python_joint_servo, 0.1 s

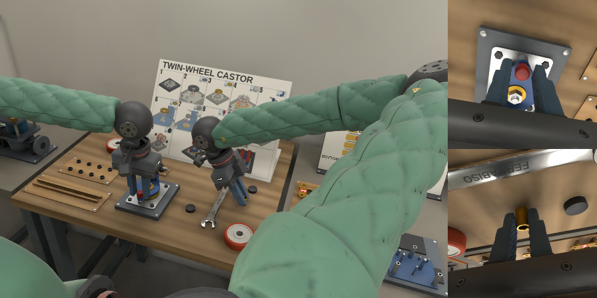R joints 106 41 -126 112 -93 91 -9, 685 -284 21, -12 -49 -87, 97 -23 0, 15. L joints 91 29 -99 116 86 -82 74, 630 -20 57, 0 0 -100, 23 97 0, 25. Torso joints 646. Base. Camera -45 -251 665, 83 3 -56, 8 -100 6
right.servo_j([1.846, 0.711, -2.200, 1.950, -1.627, 1.596, -0.152])
right.gripper.move(0.015)
left.servo_j([1.583, 0.507, -1.731, 2.031, 1.503, -1.426, 1.299])
left.gripper.move(0.025)
torso.move(0.646)
base.move(0.000, 0.000, 0.000)

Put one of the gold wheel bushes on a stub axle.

right.servo_j([1.848, 0.713, -2.199, 1.953, -1.628, 1.595, -0.150])
right.gripper.move(0.009)
left.servo_j([1.584, 0.508, -1.731, 2.032, 1.504, -1.427, 1.298])
left.gripper.move(0.026)
